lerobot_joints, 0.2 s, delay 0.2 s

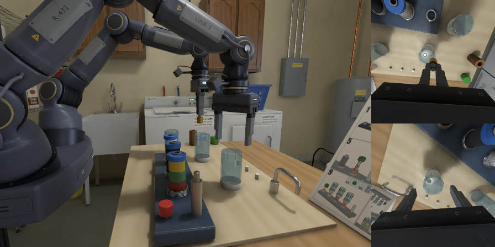R joints -22 48 -30 72 2 65 -31, 577 -188 150, 0 0 -100, -52 85 0, 78. L joints -27 49 -11 65 -11 73 21, 568 48 198, 1 0 -100, 4 100 0, 12. Torso joints 571. Base. Camera 315 -646 280, 27 95 -17, 96 -27 0
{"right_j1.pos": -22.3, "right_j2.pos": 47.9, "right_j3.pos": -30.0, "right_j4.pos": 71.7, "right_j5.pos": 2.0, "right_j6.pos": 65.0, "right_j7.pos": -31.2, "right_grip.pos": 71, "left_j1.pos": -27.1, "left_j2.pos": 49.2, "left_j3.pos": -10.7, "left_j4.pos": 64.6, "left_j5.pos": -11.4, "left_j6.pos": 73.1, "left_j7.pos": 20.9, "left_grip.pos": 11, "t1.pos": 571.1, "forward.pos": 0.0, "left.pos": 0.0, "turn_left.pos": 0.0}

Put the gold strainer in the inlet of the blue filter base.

{"right_j1.pos": -22.3, "right_j2.pos": 48.0, "right_j3.pos": -30.0, "right_j4.pos": 71.5, "right_j5.pos": 2.0, "right_j6.pos": 65.0, "right_j7.pos": -31.2, "right_grip.pos": 71, "left_j1.pos": -33.3, "left_j2.pos": 38.5, "left_j3.pos": -10.3, "left_j4.pos": 91.7, "left_j5.pos": -13.8, "left_j6.pos": 59.2, "left_j7.pos": 25.5, "left_grip.pos": 0, "t1.pos": 571.0, "forward.pos": 0.0, "left.pos": 0.0, "turn_left.pos": 0.0}
